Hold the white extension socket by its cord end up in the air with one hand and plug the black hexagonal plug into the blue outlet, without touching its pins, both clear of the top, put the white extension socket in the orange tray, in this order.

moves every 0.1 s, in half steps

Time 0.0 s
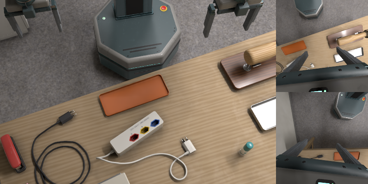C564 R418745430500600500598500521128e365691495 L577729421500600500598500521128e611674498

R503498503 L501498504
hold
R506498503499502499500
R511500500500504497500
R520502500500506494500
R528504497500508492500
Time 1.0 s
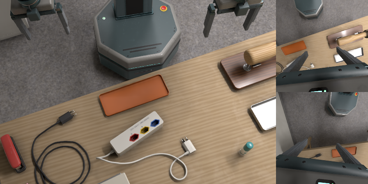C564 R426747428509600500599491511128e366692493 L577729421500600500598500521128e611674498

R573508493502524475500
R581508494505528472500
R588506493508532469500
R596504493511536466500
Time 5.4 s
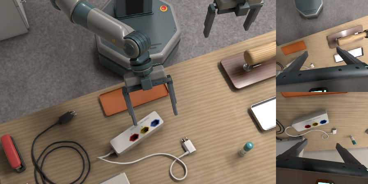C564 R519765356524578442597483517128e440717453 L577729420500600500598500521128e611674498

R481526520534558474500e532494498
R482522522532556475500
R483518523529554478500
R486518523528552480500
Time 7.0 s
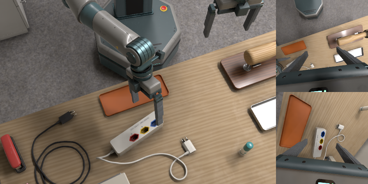C564 R513774366510594468558468425128e450715453 L577729421500600500598500521128e611675498

hold
R499498504501502499500
hold
hold
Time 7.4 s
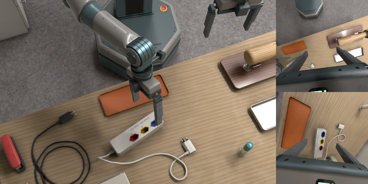C564 R513774366510594469556469423128e450715453 L577729421500600500598500521128e611675498

hold
hold
R499498504
R497496506
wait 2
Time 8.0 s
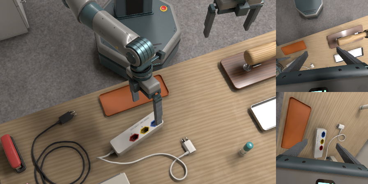C564 R512774367510594469556468423128e450715453 L577729421500600500598500521128e611675498

R500496506
hold
hold
R500512503500500500460
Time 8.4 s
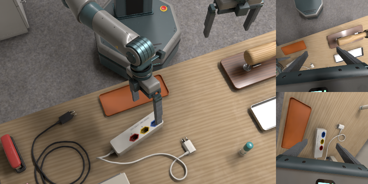C564 R512774367510594469556468423128e450715453 L577729421500600500598500521128e611675498

R499528501500500500460
R500554500500500500463e516528501
R503572497e524536501
R504582490
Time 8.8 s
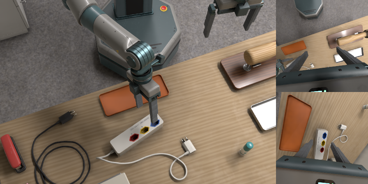C564 R513781367510595469556469423080e451718453 L577730421500600500598500521128e611675498

R505584486
R505580483
R507570481
R505552486
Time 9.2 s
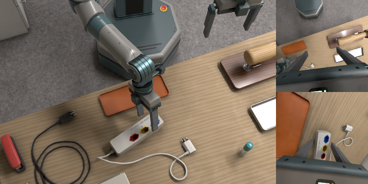C564 R514795363511595469556469423080e457725454 L577729420500600500598500521128e611675498

R503536491
R500518497
hold
hold
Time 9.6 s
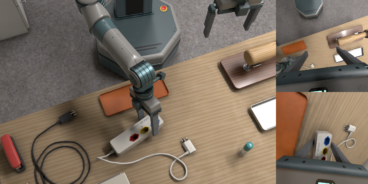C564 R514800362510595469556469423080e462728455 L577729421500600500598500521128e611675498

hold
R499496504500500500460
R499496504500500500460
R499496504500500500460
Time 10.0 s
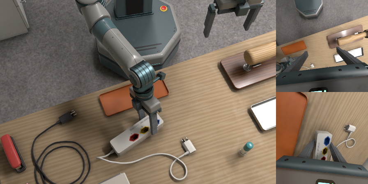C564 R514799361511594469556468423064e462728455 L577729421500600500598500521128e611675498

R497502506500500500490
R499506504500500500490
R499506504500500500490
hold
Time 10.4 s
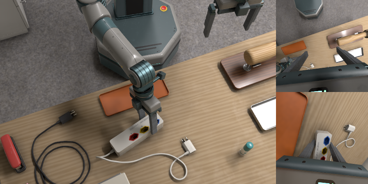C564 R514799362510595469556469423063e462728455 L577729421500600500598500521128e611675498

hold
hold
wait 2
R499498507 L496500501499498501467
R499488510 L492502500497494503500
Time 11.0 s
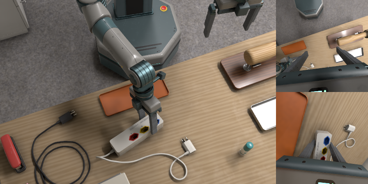C564 R514799362510595469556469423063e462728455 L577730420500600500598500521111e611675498

R496470516 L482506499497488506500
R491452524499496499500 L475508498494482509500
R485442538497484500490e421474493 L463512495493476510500
R477438558496472499490e392472491 L456516494492470514500
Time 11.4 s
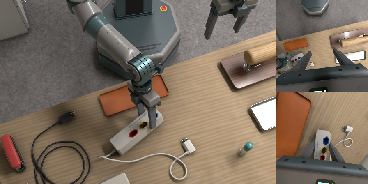C564 R513793365512594469559468426060e454725454 L573732419495600497595505531095e612675498

R469442581493456499490 L449518492490466516500
R461450598493444499500 L448522491490462519500
R457454608493434499500 L448522491492462520500e510514501
R455456610492428500500 L448522491492462520500
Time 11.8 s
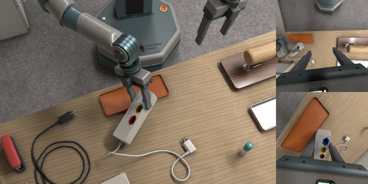C564 R507785380522593470579465449058e429722455 L564735417487599490585516550095e615678499

R454460608490426502500 L448520491493462521500
R452462604490426502500e389494532 L446520490492462523500
R452466596489426503500e402492533 L448520491493464524500
R452468587490424504500e411490534 L448520491496464524500
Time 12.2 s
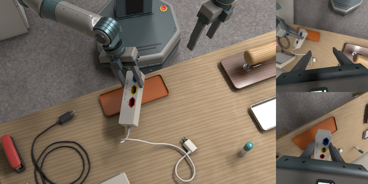C564 R499780397532591475592464488058e408721460 L556739415478596482570528566095e617679499

R453474574489424506500 L448520491496464524500
R454478562489424506500 L449520490498464525500
R457482547486426506500 L449520490498464525500
R461484535485426507500 L449520490499466527500e506518494
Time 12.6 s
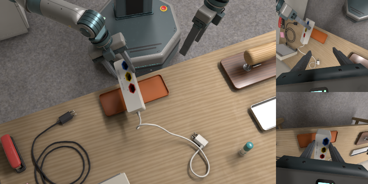C564 R492777406538591485590468530058e397721465 L547743413469592476550537578095e618683499

R465488522485426507500 L448520491499466527500e504518493
R468490510485426510500 L448520491499466527500e503522491
R472492498485428510500 L450522491500466528500e501522493
R476492488483428512500 L449520490502466530500e500524492
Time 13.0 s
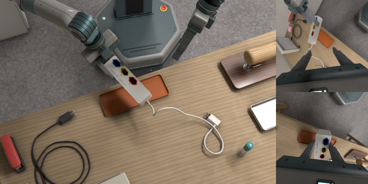C564 R486776408538592493571476566058e395720466 L538746411461587469528543586095e619685498

R480492478483428512500 L450518491502468530500
R483492472482428513500 L449518492502468530500
R487492468482428513500 L449518492503470531500
R491492463482428516500 L450520491506470531500
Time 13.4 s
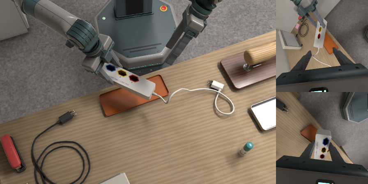C564 R483775403532595500539487591058e400719464 L530750409453580463504544590095e619688498

R494492461482430516500 L453522491506470531500
R498490456480430517500 L456526491506470531500
R501488456480430517500 L463528489506472531500
R505486457479430519500e573476476 L466530489506474531500e496530490
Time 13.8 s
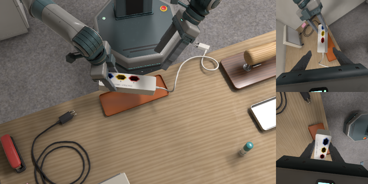C564 R482774395522598501500499600058e410717459 L523754407446573458482539590095e618692496

R506488459480434517500e568476479 L476532491506478528500
R508486460482440516500 L483528492505482524500
R505488469485454513500 L489520495503486517500
R507490479489468509500 L491516497502490513500
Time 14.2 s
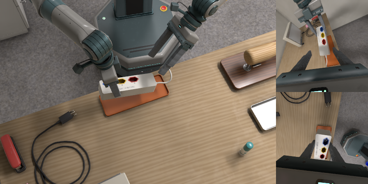C564 R484773389513599498468506594058e420713456 L520759405442567454468533589095e618695495

R503492489493482504500
hold
hold
hold
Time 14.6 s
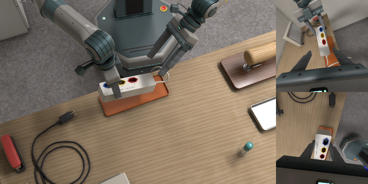C564 R484773388511599497462507592058e422712456 L519760405441566453466532588095e618696495

R501496504500502497500
hold
hold
hold
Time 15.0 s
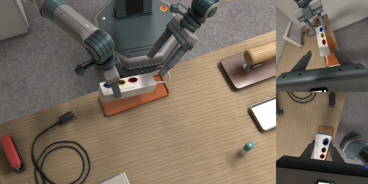C564 R484773388512599496463508593058e421712456 L519760405441566453466532588095e618696495

R500496503501500499500
hold
L500496506
hold
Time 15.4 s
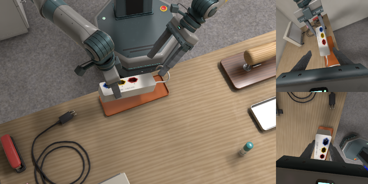C564 R484773388512599497463507592058e422712456 L519760405441566453466532588095e618696495

hold
hold
hold
hold
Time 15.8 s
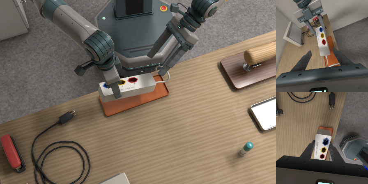C564 R484773388512599497463507592058e422712456 L519760405441566453466532588095e618695495

hold
hold
hold
hold
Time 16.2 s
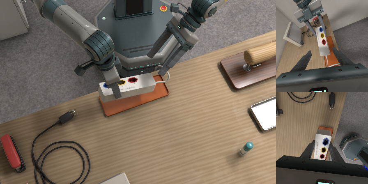C564 R484773388512599497463507592058e422712456 L519760405441566453466532588095e618695495

hold
hold
hold
hold
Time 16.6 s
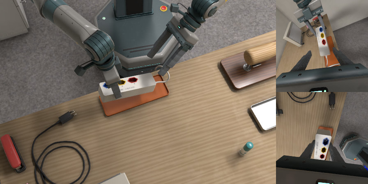C564 R484773388512599497463507592058e422712456 L519760405441566453466532588095e618695495

hold
hold
hold
hold
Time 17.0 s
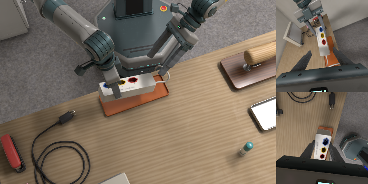C564 R484773388512599497463507592058e422712456 L519760405441566453466532588095e618695495

hold
hold
hold
hold
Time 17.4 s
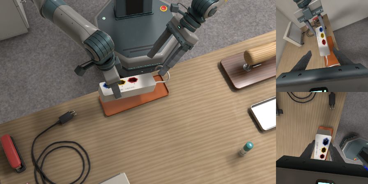C564 R484773388512599497463507592058e422712456 L519760405441566453466532588095e618695495

hold
hold
hold
hold
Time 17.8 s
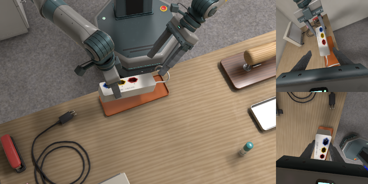C564 R484773388512599497463507592058e422712456 L519760405441566453466532588095e618695495

hold
hold
hold
hold
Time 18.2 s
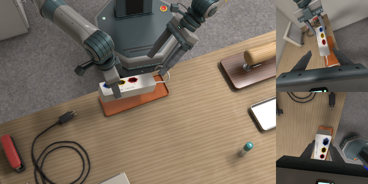C564 R484773388512599497463507592058e422712456 L519760405441566453466532588095e618695495

hold
hold
hold
hold
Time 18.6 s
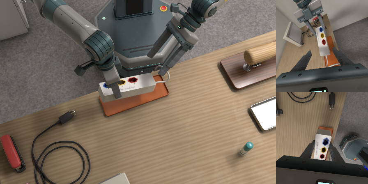C564 R484773388512599497463507592058e422712456 L519760405441566453466532588095e618695495

hold
hold
hold
hold
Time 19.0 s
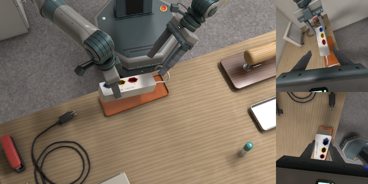C564 R484773388512599497463507592058e422712456 L519760405441566453466532588095e618695495

hold
hold
hold
hold
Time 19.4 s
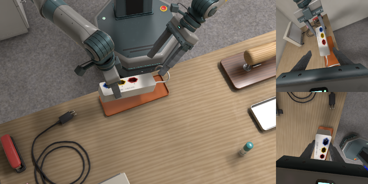C564 R484773388512599497463507592058e422712456 L519760405441566453466532588095e618695495

hold
hold
hold
hold
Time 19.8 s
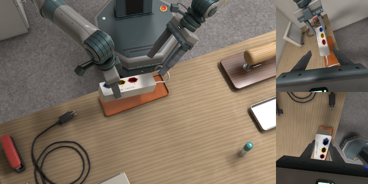C564 R484773388512599497463507592058e422712456 L519760405441566453466532588095e618695495

hold
hold
hold
hold
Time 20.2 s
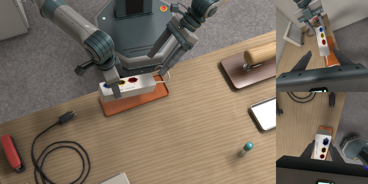C564 R484773388512599497463507592058e422712456 L519760405441566453466532588095e618695495

hold
hold
hold
hold
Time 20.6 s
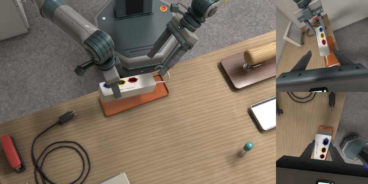C564 R484773388512599497463507592058e422712456 L519760405441566453466532588095e618695495

hold
hold
hold
hold
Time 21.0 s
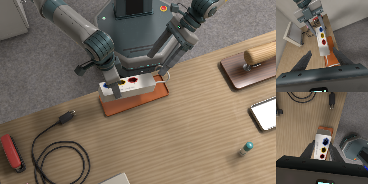C564 R484773388512599497463507592058e422712456 L519760405441566453466532588095e618695495

hold
hold
hold
hold
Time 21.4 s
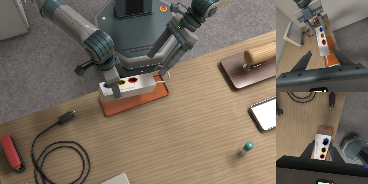C564 R484773388512599497463507592058e422712456 L519760405441566453466532588095e618695495

hold
hold
hold
hold
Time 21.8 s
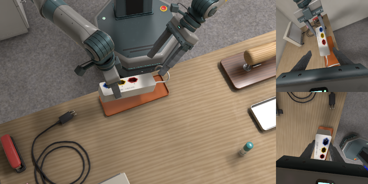C564 R484773388512599497463507592058e422712456 L519760405441566453466532588095e618695495

hold
hold
hold
hold
